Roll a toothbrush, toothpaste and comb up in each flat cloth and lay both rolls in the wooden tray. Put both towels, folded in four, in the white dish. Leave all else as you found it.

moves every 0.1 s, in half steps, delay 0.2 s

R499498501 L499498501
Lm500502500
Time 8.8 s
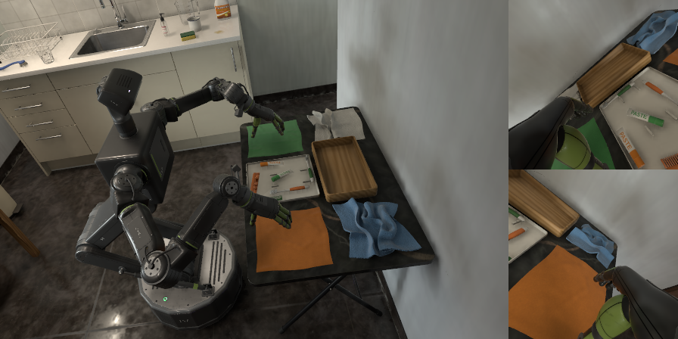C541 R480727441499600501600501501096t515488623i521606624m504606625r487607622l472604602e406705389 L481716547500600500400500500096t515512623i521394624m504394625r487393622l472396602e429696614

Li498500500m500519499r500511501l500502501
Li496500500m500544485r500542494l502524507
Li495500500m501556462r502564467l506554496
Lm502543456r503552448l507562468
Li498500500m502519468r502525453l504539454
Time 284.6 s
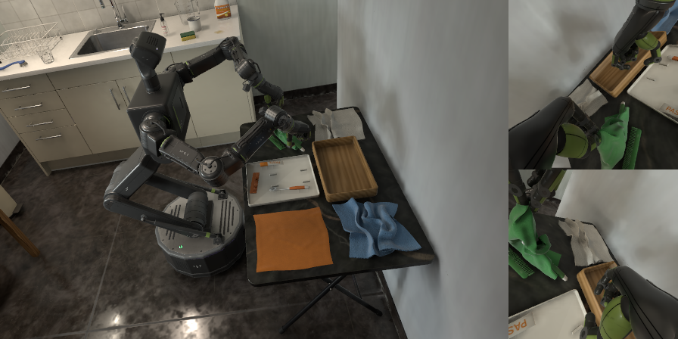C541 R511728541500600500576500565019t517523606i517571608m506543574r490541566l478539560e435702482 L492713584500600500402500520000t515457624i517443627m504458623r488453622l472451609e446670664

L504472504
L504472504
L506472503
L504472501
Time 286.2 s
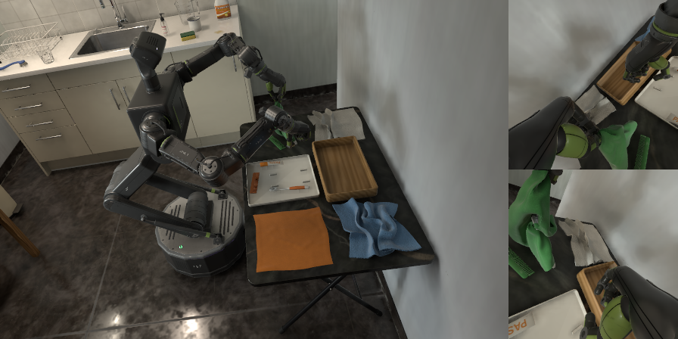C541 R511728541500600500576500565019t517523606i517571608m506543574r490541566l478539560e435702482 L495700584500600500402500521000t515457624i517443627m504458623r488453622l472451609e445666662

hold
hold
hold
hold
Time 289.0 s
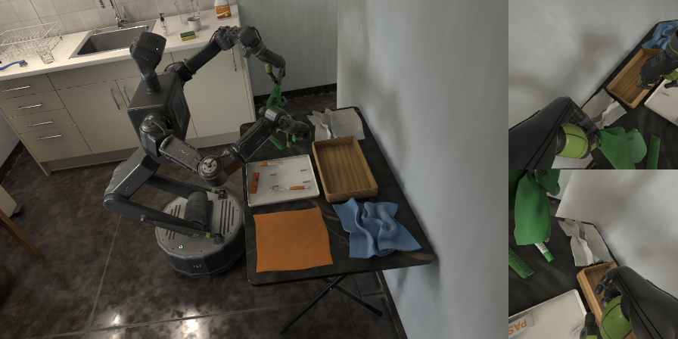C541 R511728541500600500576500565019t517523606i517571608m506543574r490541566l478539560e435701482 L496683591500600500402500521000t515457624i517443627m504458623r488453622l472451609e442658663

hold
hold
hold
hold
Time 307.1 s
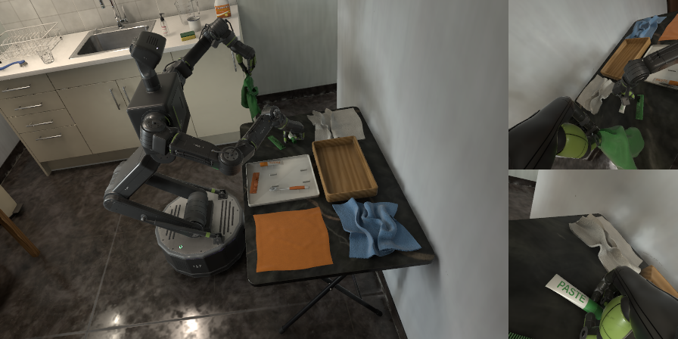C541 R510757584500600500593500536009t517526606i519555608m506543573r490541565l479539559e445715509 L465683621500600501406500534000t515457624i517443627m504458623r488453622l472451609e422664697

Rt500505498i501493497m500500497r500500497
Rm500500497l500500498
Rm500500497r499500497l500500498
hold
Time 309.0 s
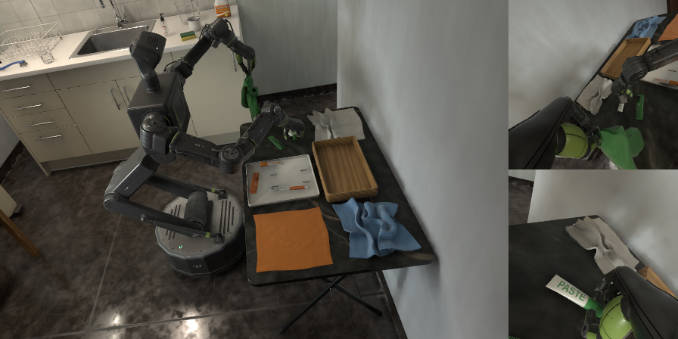C541 R511754583500600500595500532007t517529607i518557609m507545562r490542556l478542551e446714510 L465683621500600501406500534000t515457624i517443627m504458623r488453622l472451609e422664697

R532498475500524500500
R535498475500524500500
R530498476499524499500
R522498482500524497500
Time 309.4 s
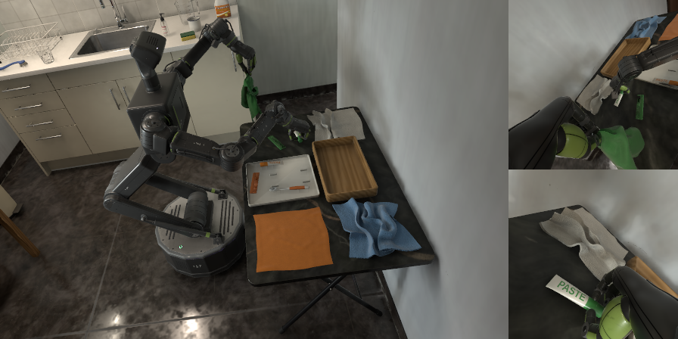C541 R518754578499600500599501514007t517529607i518557609m507545562r490542556l478542551e447713513 L465683621500600501406500534000t515457624i517443627m504458623r488453622l472451609e422664697

R514500488501520499500
R505504494500510500500
R500508497
R499512499
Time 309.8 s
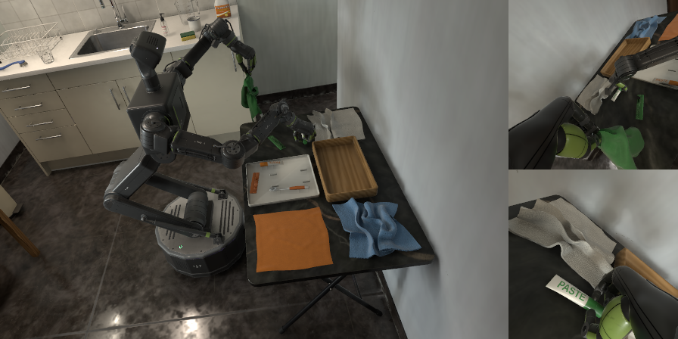C541 R522755576500600500600500501007t517529607i518557609m507545562r490542556l478542551e448713515 L465683621500600501406500534000t515457624i517443627m504458623r488453622l472451609e422664697

R499512499
hold
hold
hold
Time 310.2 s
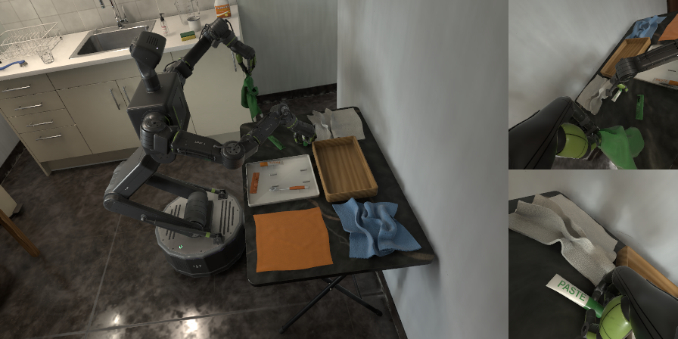C541 R522757576500600500600500501007t517529607i518557609m507545562r490542556l478542551e447714516 L465683621500600501406500534000t515457624i517443627m504458623r488453622l472451609e422664697

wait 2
Rt499502498i501495497r500501500
Rt500501500i500499500r500501500
Rt500498500i500502500r500499500
Rt500496500i500503500r500499500
Rt499491500i499511499m500500502r500499501l500499501
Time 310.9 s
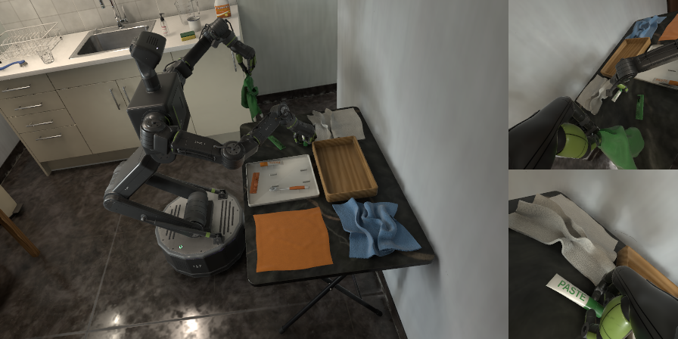C541 R522757576500600500600500501007t517529607i518558609m507545562r490543556l478542551e447714516 L465683621500600501406500534000t515457624i517443627m504458623r488453622l472451609e422664697

Rt498488500i498517498m500499506r500498503l500499504
Rt499493500i498513498m500498507r500499506l500499503
Rt500500499i499506499m500499507l501498503
Rm500500506r500500503l501498504
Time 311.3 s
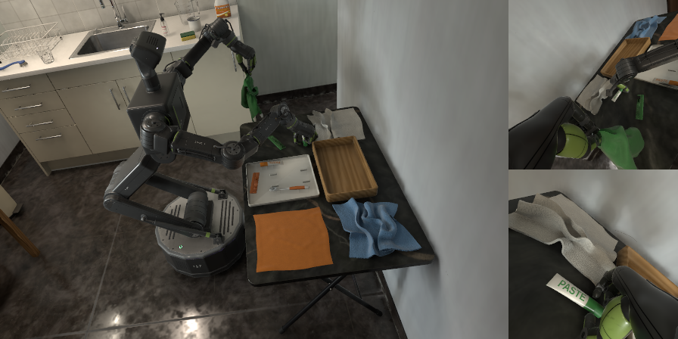C541 R522757576500600500600500501024t516518607i517571608m507544566r490540558l478540554e447714516 L465683621500600501406500534000t515457624i517443627m504458623r488453622l472451609e422664697

Ri500499500r500500502
Rr500500502
Rt500501500m500500501r500500502l500500503
Rr500500502l500501503
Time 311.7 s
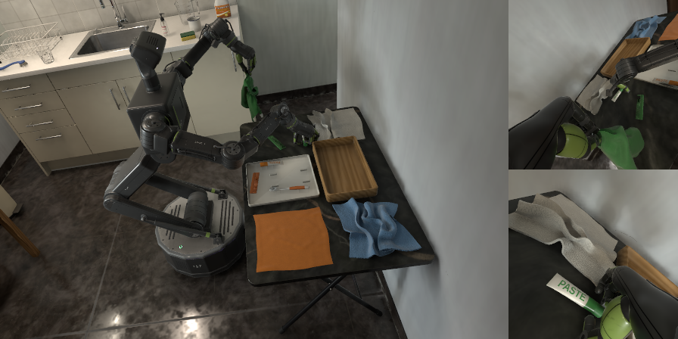C541 R522757576500600500600500501023t516520606i516573607m507543573r490540564l479538558e447714516 L465683621500600501406500534000t515457624i517443627m504458623r488453622l472451609e422664697

Rr500500502
R499492499
R497476497e506484497
R496460499e507476496
R496454499l500500499
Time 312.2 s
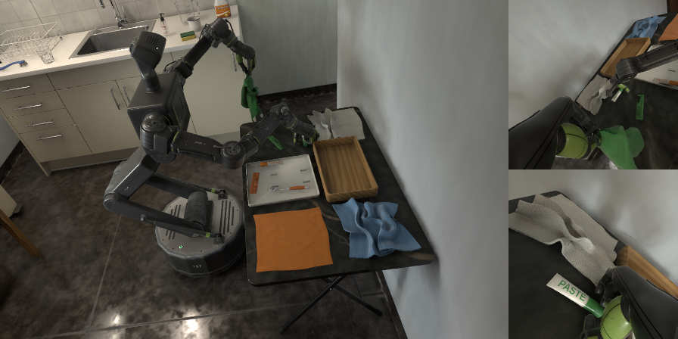C541 R522756576500600500600500501022t516521606i516573607m507543574r490540566l479539561e448712515 L465683621500600501406500534000t515457624i517443627m504458623r488453622l472451609e422664697

R490460499500496500500
R477476503500482500500
R458490510500472500500
R435494516500468500500
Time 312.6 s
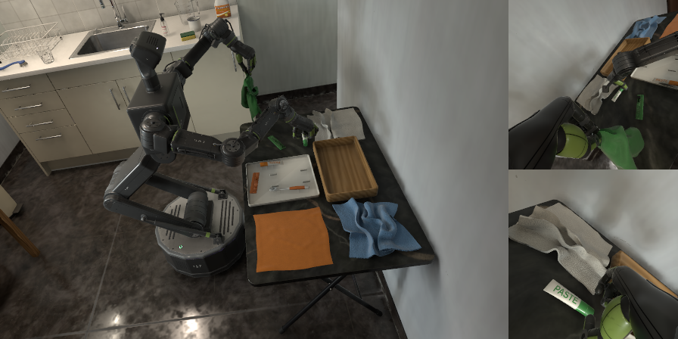C541 R520748576500600500600500504022t516521606i516573607m507543574r490540566l478539560e448709513 L465683621500600501406500534000t515457624i517443627m504458623r488453622l472451609e422664697

R423494518500468500500
R417496521501468501500
R419496519501466501500e488502466
R430496516500466500500
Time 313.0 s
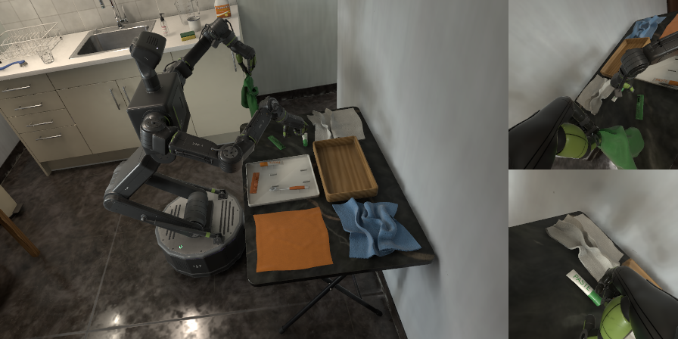C541 R506747580501600500596500528022t516521606i516573607m507543574r490540566l478539560e445712505 L465683621500600501406500534000t515457624i517443627m504458623r488453622l472451609e422664697

R445502509499472501500
R462510505500484503500
R475518501
R483528498
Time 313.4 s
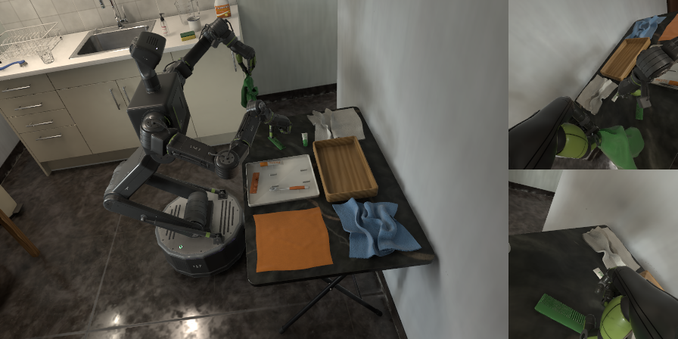C541 R492747583500600500588500548022t516521606i516573607m507543574r490540566l478539560e443713500 L465683621500600501406500534000t515457624i517443627m504458623r488453622l472451609e422664697

R487528499
hold
R499502499
hold
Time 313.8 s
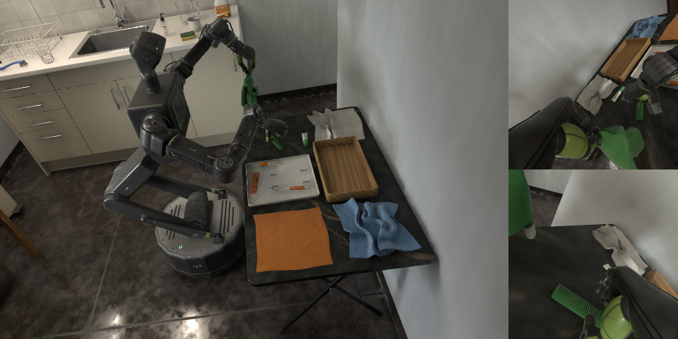C541 R489753583500600500587500549022t516521606i516573607m507543574r490540566l478539560e441716499 L465683621500600501406500534000t515457624i517443627m504458623r488453622l472451609e422664697

R499498499
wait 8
R497506500
R497512500
R499514499
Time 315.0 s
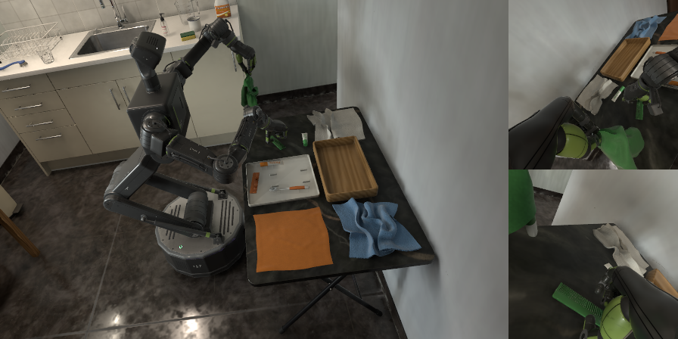C541 R489753583500600500587500549022t516521606i516573607m507543574r490540566l478539560e441716499 L465683621500600501406500534000t515457624i517443627m504458623r488453622l472451609e422664697

R499514499
R497514500
R497512500
R499506501
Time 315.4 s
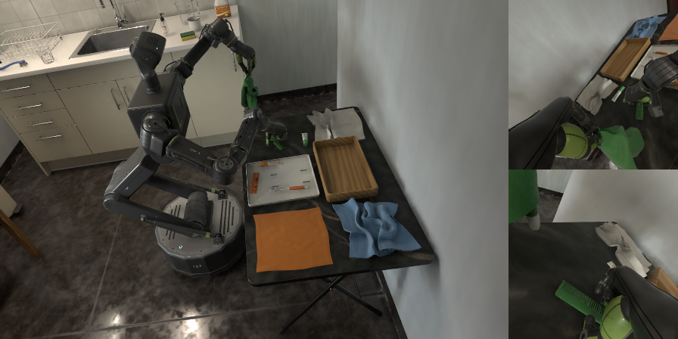C541 R489757583500600500587500549022t516521606i516573607m507543574r490540566l478539560e440718499 L465683621500600501406500534000t515457624i517443627m504458623r488453622l472451609e422664697

hold
R499498499
hold
hold
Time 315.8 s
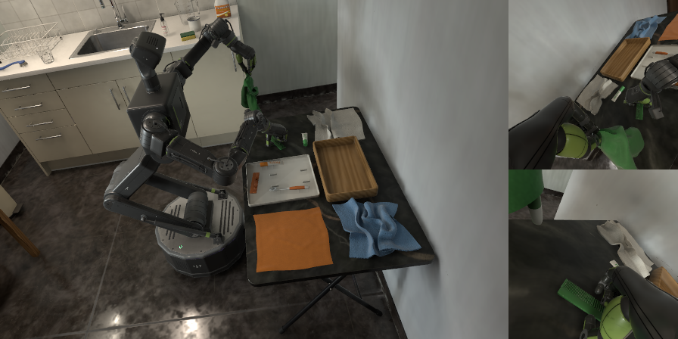C541 R489758583500600500587500549022t516521606i516573607m507543574r490540566l478539560e440719499 L465683621500600501406500534000t515457624i517443627m504458623r488453622l472451609e422664697

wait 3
Rt501505500i501495500
hold
hold
Ri500495500
Rt500501500i500495500
Rt500501500
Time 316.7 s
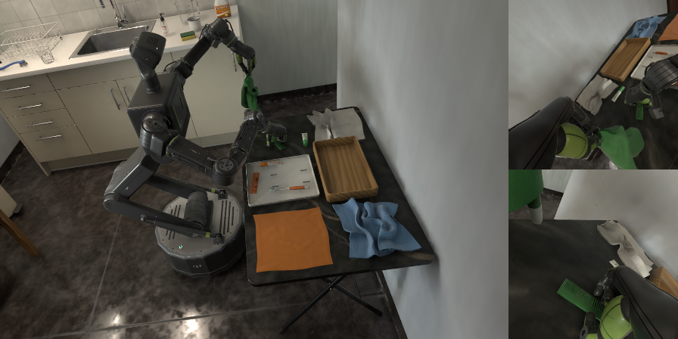C541 R489758583500600500587500549015t517526606i517568607m507543574r490540566l478539560e440719499 L465683621500600501406500534000t515457624i517443627m504458623r488453622l472451609e422664697

Rt500503500
Rt500501499
Rt500503498i501497498m500500497r500500497l501500497
hold
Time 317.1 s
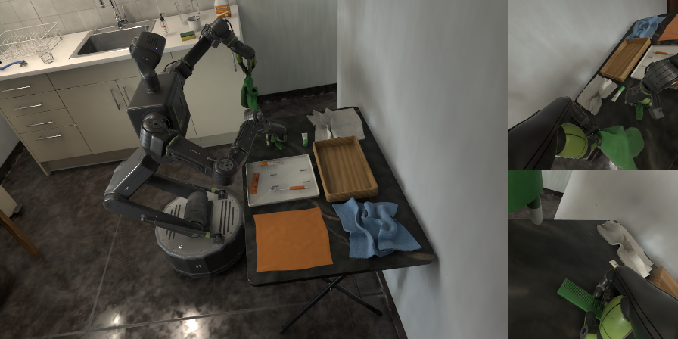C541 R489758583500600500587500549013t517526607i517565608m507543574r490540566l478539560e440719499 L465683621500600501406500534000t515457624i517443627m504458623r488453622l472451609e422664697

Rt500504499i501495498m500500497
Rt500503499m500500497r500500497l500500497
Rm500500497
Rm500500497r500500497
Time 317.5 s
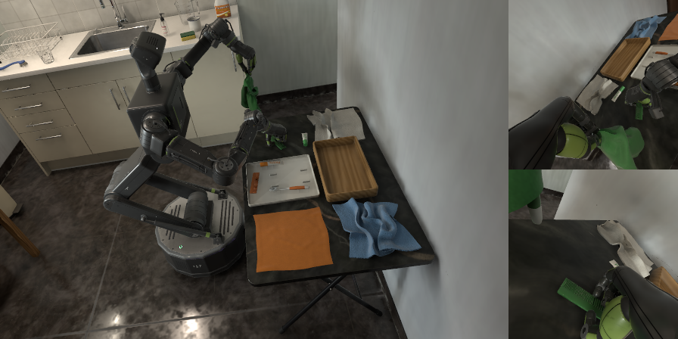C541 R489758583500600500587500549012t517527607i518566608m507543570r491540562l479539557e440719499 L465683621500600501406500534000t515457624i517443627m504458623r488453622l472451609e422664697

Rm500500497r499501497l500501498
hold
hold
Rm500501498r500501499l500501499
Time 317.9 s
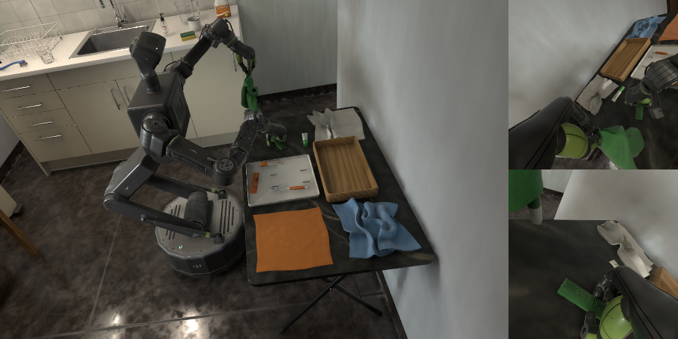C541 R489758583500600500587500549012t517527607i518566608m507543566r490541559l478540553e440719499 L465683621500600501406500534000t515457624i517443627m504458623r488453622l472451609e422664697

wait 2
R499494499
R499488499
R499482499
R499482499
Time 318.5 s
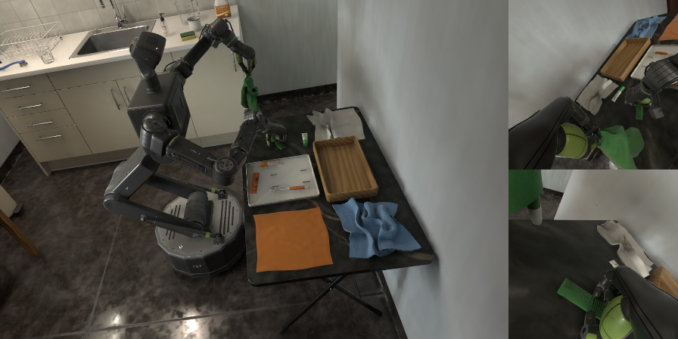C541 R489757583500600500587500549013t517527607i518565608m507544564r490541558l478541553e440718499 L465683621500600501406500534000t515457624i517443627m504458623r488453622l472451609e422664697

R499484499
R499484499
R499484499
R500486500
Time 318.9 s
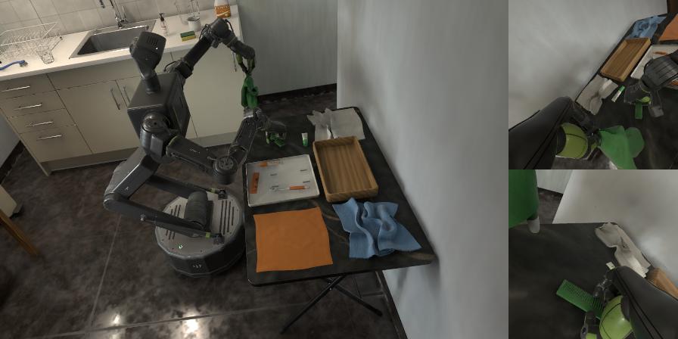C541 R489754583500600500587500549013t517527607i518565608m507544564r490541558l478541553e441717499 L465683621500600501406500534000t515457624i517443627m504458623r488453622l472451609e422664697

R500490500
hold
hold
hold
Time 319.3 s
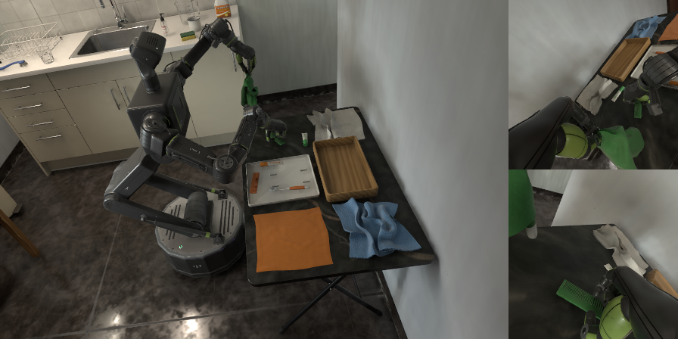C541 R489752583500600500587500549013t517527607i518565608m507544564r490541558l478541553e441716499 L465683621500600501406500534000t515457624i517443627m504458623r488453622l472451609e422664697

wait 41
R503496500500502500500
R526494505500508500500
R550490511500514500500
R558490517501516499500
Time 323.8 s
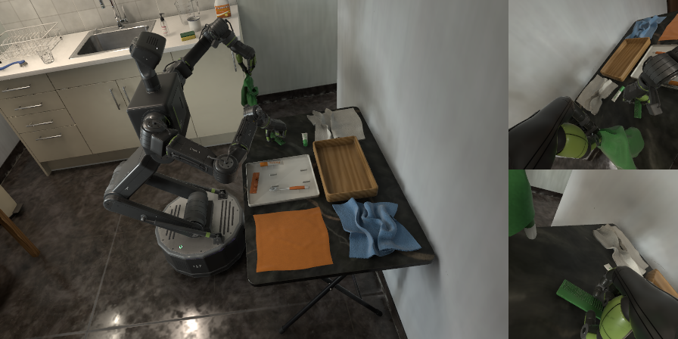C541 R490752583499600500588500547013t517527607i518565608m507544564r490541558l478541553e442716501 L465683621500600501406500534000t515457624i517443627m504458623r488453622l472451609e422664697

R556490520500516497500
R550492523499518499500e520484549
R545492526500518500500
R539494526501516499500
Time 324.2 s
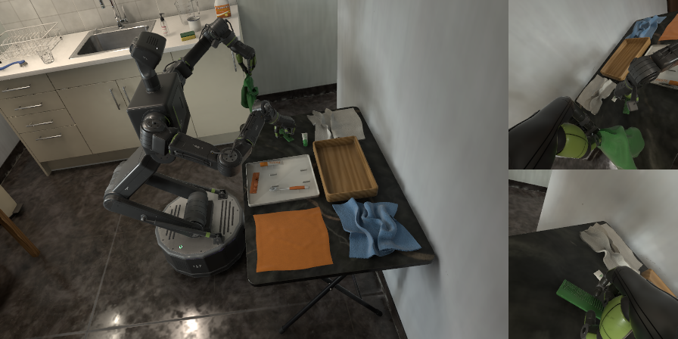C541 R503750588500600500593500537013t517527607i518565608m507544564r490541558l478541553e446713511 L465683621500600501406500534000t515457624i517443627m504458623r488453622l472451609e422664697

R532496527500516497500
R528498535500514497500
R524500542500512500500
R523502549500512500500
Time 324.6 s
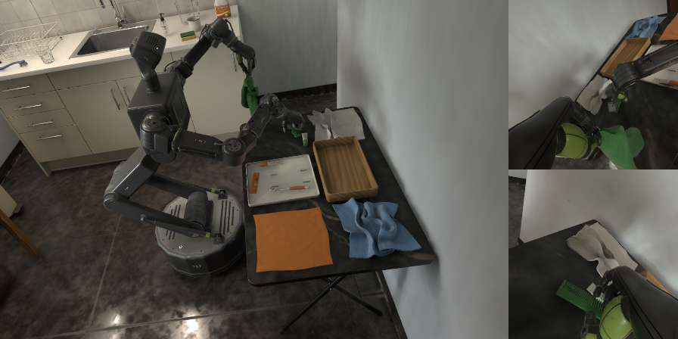C541 R511750594500600500597500525013t517527607i518565608m507544564r490541558l478541553e449711522 L465683621500600501406500534000t515457624i517443627m504458623r488453622l472451609e422664697

R520502555501512499500
R517504555501512499500e502478571
R514506549501512499500e500470564
R510506537500512497500e499476557
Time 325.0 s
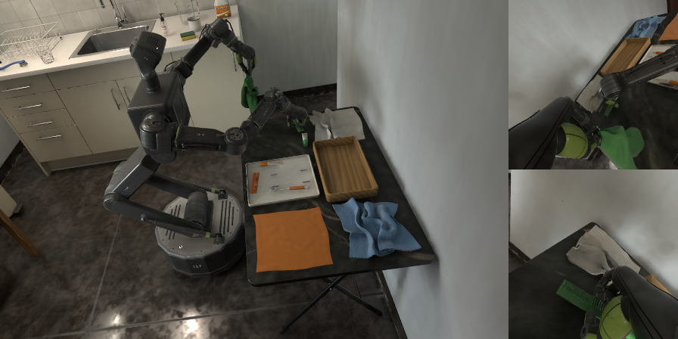C541 R516751606499600500599501516013t517527607i518565608m507544564r490541558l478541553e450708538 L465683621500600501406500534000t515457624i517443627m504458623r488453622l472451609e422664697

R505506524499510499500e496486545
R502506510500506500500e496490521
R499508501e500496508
R499510499e499500501
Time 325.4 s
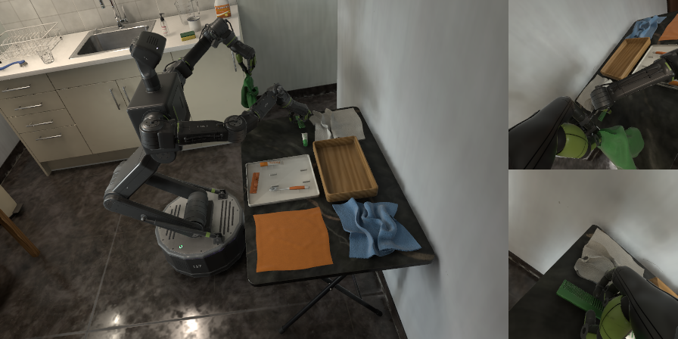C541 R519753613499600499600501508013t517527607i518565608m507544564r490541558l478541553e450704547 L465683621500600501406500534000t515457624i517443627m504458623r488453622l472451609e422664697

R497512497e500498500
R499512499e499498501
R499510499e500498503
R497508497e499500499
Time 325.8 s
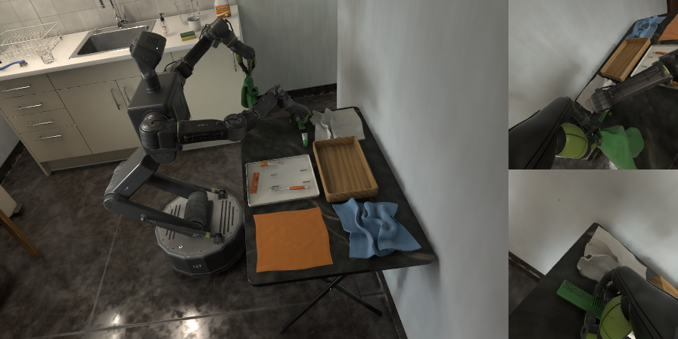C541 R519756613500600500600500507013t517527607i518565608m507544564r490541558l478541553e450704547 L465683621500600501406500534000t515457624i517443627m504458623r488453622l472451609e422664697

hold
R499498499
hold
hold
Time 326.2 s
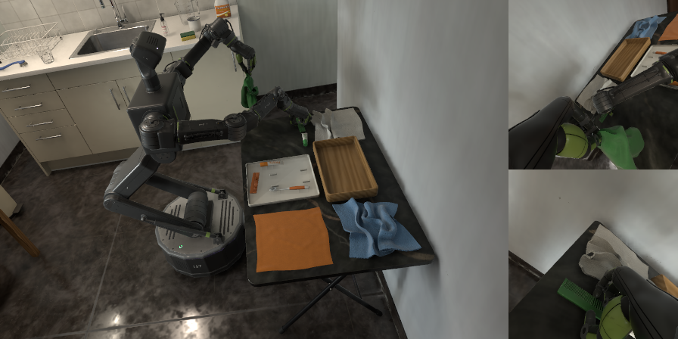C541 R519758613500600500600500507013t517527607i518565608m507544564r490541558l478541553e450704547 L465683621500600501406500534000t515457624i517443627m504458623r488453622l472451609e422664697

hold
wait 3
Rt500502499i500497499
Rt500501500i500499500
Rt500498500i500502500
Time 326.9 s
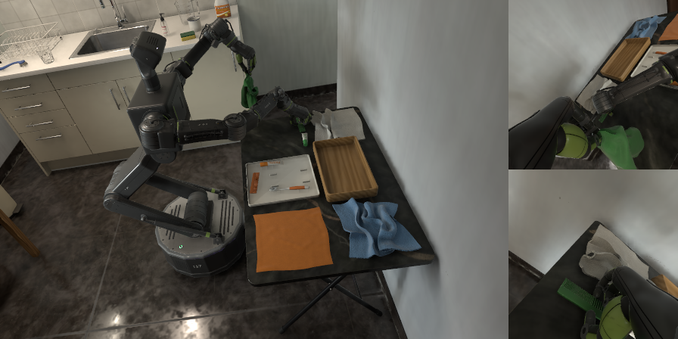C541 R519757613500600500600500507013t517527607i518565608m507544564r490541558l478541553e450704547 L465683621500600501406500534000t515457624i517443627m504458623r488453622l472451609e422664697

Rt500495500i500504499
Rt499491501i499509499m500500502r500500502l500500501
Rt499494500i499507500m500499506r500500503l500500503
Rm500499507r500500504l501498505
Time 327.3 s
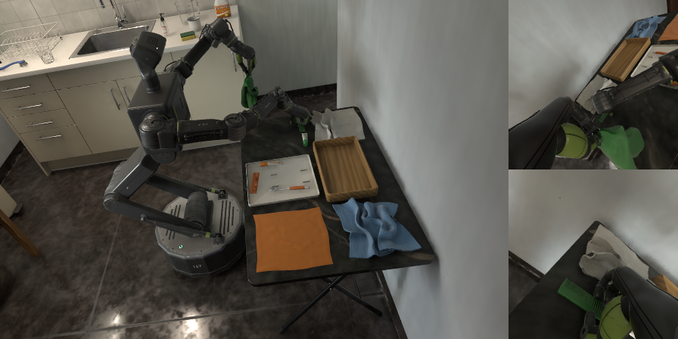C541 R519757613500600500600500507017t517524607i517568607m507544564r490541558l478541553e450704547 L465683621500600501406500534000t515457624i517443627m504458623r488453622l472451609e422664697

Rt500500499m500500506r500500504
Rt500501499m500500504
Rr500500502l500500502
Rr500500502
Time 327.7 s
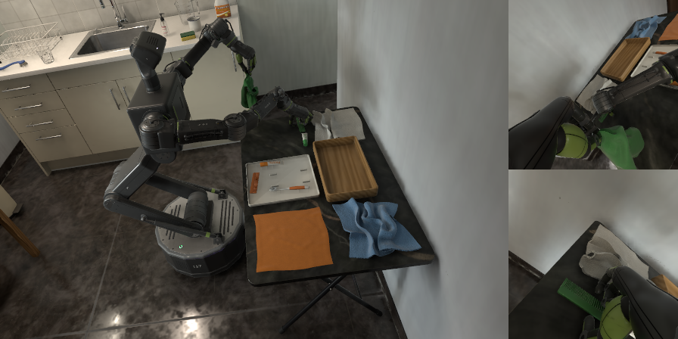C541 R519757613500600500600500507025t517519607i517574608m507544572r490541563l479539558e450704547 L465683621500600501406500534000t515457624i517443627m504458623r488453622l472451609e422664697

Rm500500501
hold
Rr500499501
R499492499
R497484497r500499501
R497472497
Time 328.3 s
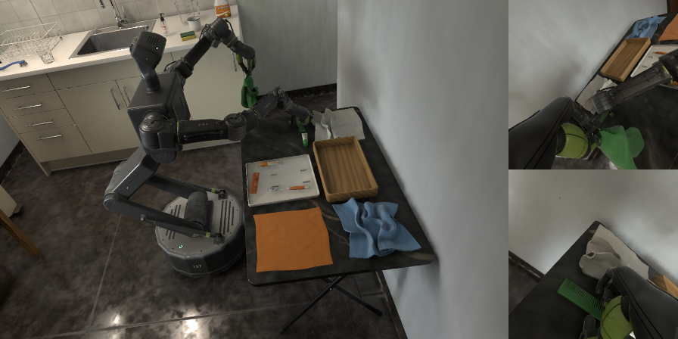C541 R519757613500600500600500507024t517520606i517574608m507543574r490540566l478539559e450703547 L465683621500600501406500534000t515457624i517443627m504458623r488453622l472451609e422664697

R498462496
R498458496
R497458497
R497464494500498500500
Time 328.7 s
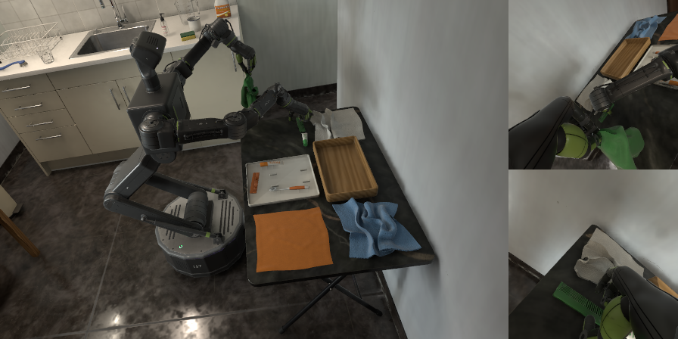C541 R519750613500600500600500507024t517520606i517574608m507543574r490540566l479539559e450700546 L465683621500600501406500534000t515457624i517443627m504458623r488453622l472451609e422664697

R498470490500492500500
R495474485500488500500e505482472
R492476476501488499500e509478462
R492476468501488499500e507488455
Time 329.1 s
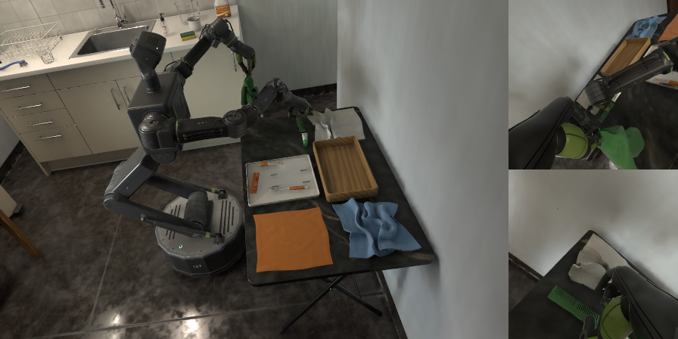C541 R518744611500600500599500512024t517520606i517574608m507543574r490540566l479539559e452697542 L465683621500600501406500534000t515457624i517443627m504458623r488453622l472451609e422664697

R490478461500488500500e504492449
R486478454499488501500e501498443
R486478448500488500500e500494436
R484480441501488501500e497494431
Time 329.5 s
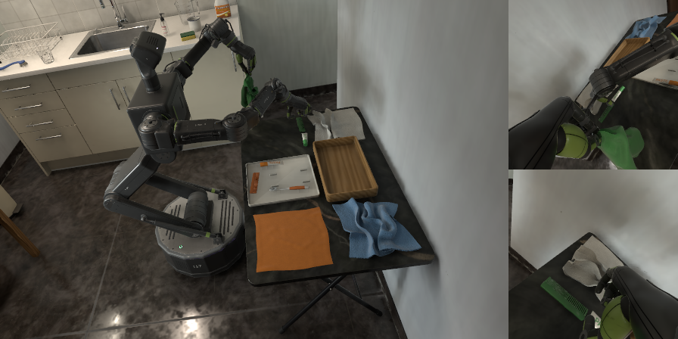C541 R516739603500600500598500521024t517520606i517574608m507543574r490540566l479539559e453695530 L465683621500600501406500534000t515457624i517443627m504458623r488453622l472451609e422664697

R482480434501488501500
R481482427500488500500
R481486424500488500500
R479486420499488501500
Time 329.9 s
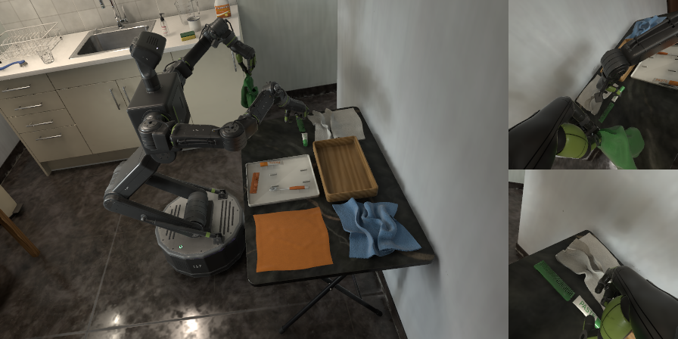C541 R513736589501600500595499530024t517520606i517574608m507543574r490540566l479539559e451694514 L465683621500600501406500534000t515457624i517443627m504458623r488453622l472451609e422664697

R478488413499488501500
R476488409501488501500
R476492406501488501500e459500418
R479494426500490500500e466494437
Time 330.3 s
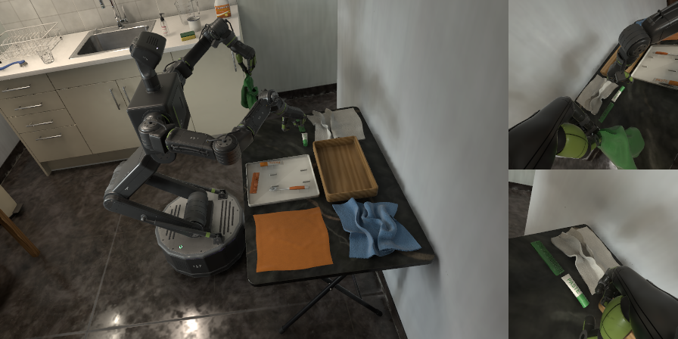C541 R509733571500600500592500539024t517520606i517574608m507543574r490540566l479539559e444695496 L465683621500600501406500534000t515457624i517443627m504458623r488453622l472451609e422664697

R489496465
hold
hold
hold
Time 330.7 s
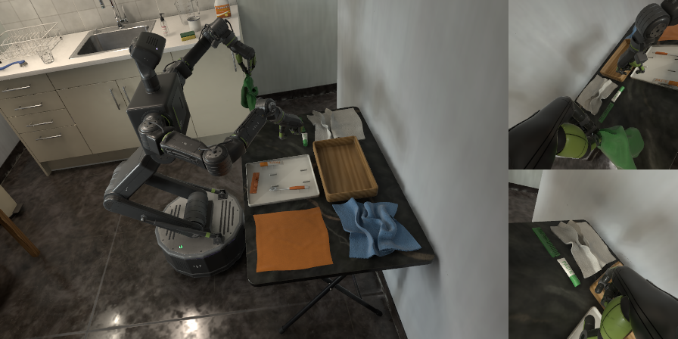C541 R506733561500600500590499543024t517520606i517574608m507543574r490540566l479539559e440694487 L465683621500600501406500534000t515457624i517443627m504458623r488453622l472451609e422664697

hold
hold
hold
hold
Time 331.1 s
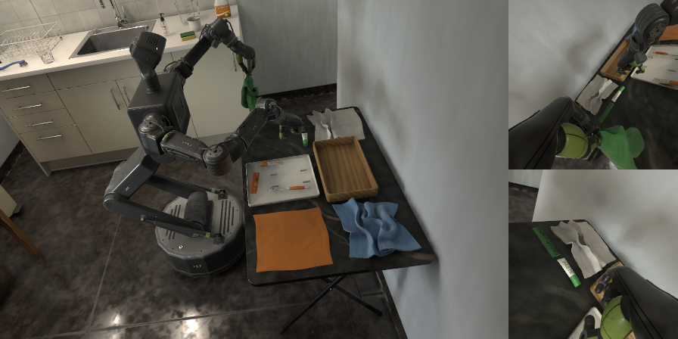C541 R506733561500600500590500543024t517520606i517574608m507543574r490540566l479539559e440694487 L465683621500600501406500534000t515457624i517443627m504458623r488453622l472451609e422664697

hold
hold
hold
hold
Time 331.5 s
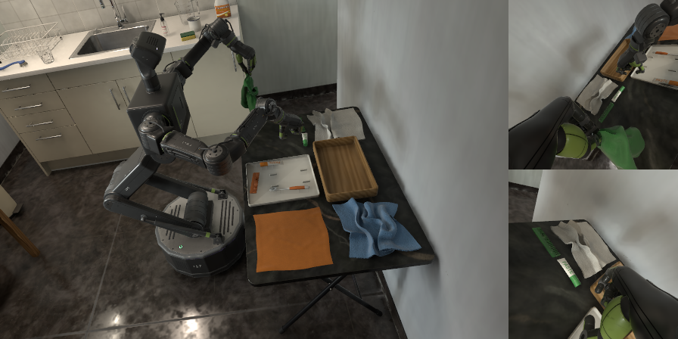C541 R506733561500600500590500543024t517520606i517574608m507543574r490540566l479539559e440694487 L465683621500600501406500534000t515457624i517443627m504458623r488453622l472451609e422664697

hold
hold
hold
hold
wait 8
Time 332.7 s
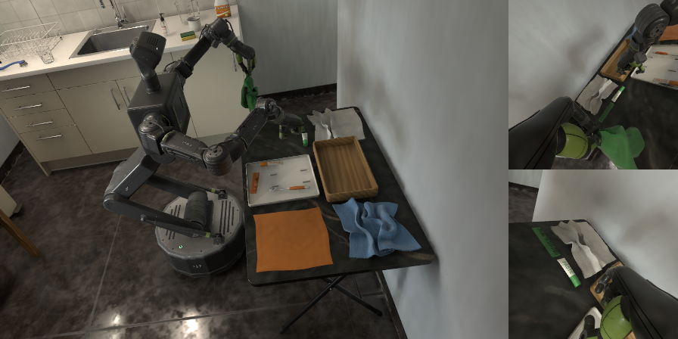C541 R506733561500600500590500543024t517520606i517574608m507543574r490540566l479539559e440694487 L465683621500600501406500534000t515457624i517443627m504458623r488453622l472451609e422664697

hold
hold
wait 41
R494502475500486500500 L512498478499506499500
R489508451500470500500 L527500457499512499500
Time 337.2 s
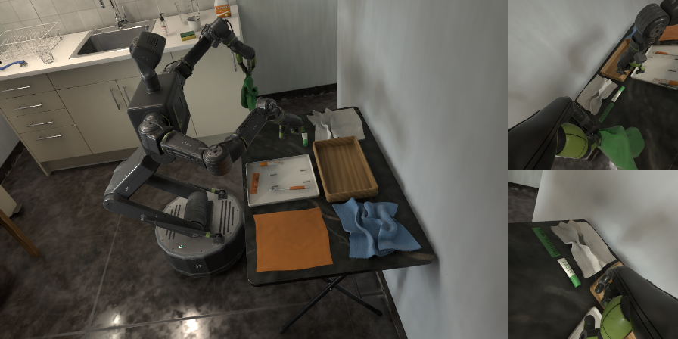C541 R506733561500600500590500543024t517520606i517574608m507543574r490540566l479539559e440694487 L465683621500600501406500534000t515457624i517443627m504458623r488453622l472451609e422664697

R488510440500466500500 L531500447500514500500e533490462
R488508445500468500500 L531500450500514500500
R491504466500480500500 L527500457500514500500
L526502461500514500500
